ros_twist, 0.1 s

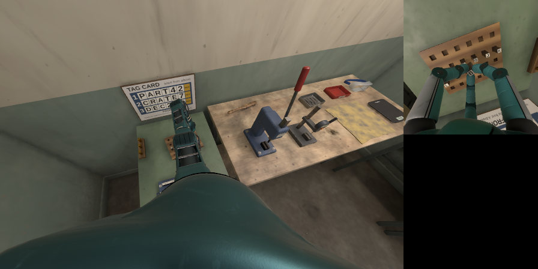R 529 170 102, -13 19 -97, 26 95 15, 10, tips 0 -14 152, 11 6 152, -12 7 152. Base. Camera 101 9 844, 53 7 -84, 12 -99 0

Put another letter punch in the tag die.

twist: {linear: {x: 0.000, y: 0.102, z: 0.038}, angular: {x: 0.63, y: -0.60, z: 1.26}}
gripper: {position: 0.000}
thumb: {thumb_x: 0.000, thumb_y: 0.000, thumb_z: 0.000}
index: {index_x: 0.000, index_y: 0.000, index_z: 0.000}
middle: {middle_x: 0.000, middle_y: 0.000, middle_z: 0.000}
cmd_vel: {linear: {x: 0.000, y: 0.000}, angular: {z: 0.00}}
